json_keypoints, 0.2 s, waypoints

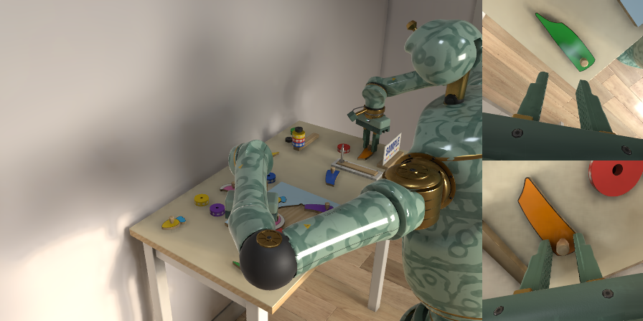R 482 -433 23, 0 -1 -100, 95 -31 0, 27. L 420 324 125, -1 0 -100, -86 -50 0, 35. Base. Camera -117 1014 826, 55 -68 -49, -78 -62 -3
{"right": {"points": [482.5, -432.3, 142.6, 460.2, -426.1, 22.6, 504.6, -440.6, 22.7]}, "left": {"points": [420.5, 323.3, 245.3, 396.3, 310.1, 125.3, 443.6, 337.7, 125.2]}, "base": [0.0, 0.0, 0.000]}

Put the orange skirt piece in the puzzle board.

{"right": {"points": [483.0, -432.4, 143.1, 473.3, -430.3, 23.1, 492.3, -436.5, 23.1]}, "left": {"points": [420.6, 323.4, 245.4, 396.3, 310.2, 125.4, 443.6, 337.8, 125.3]}}
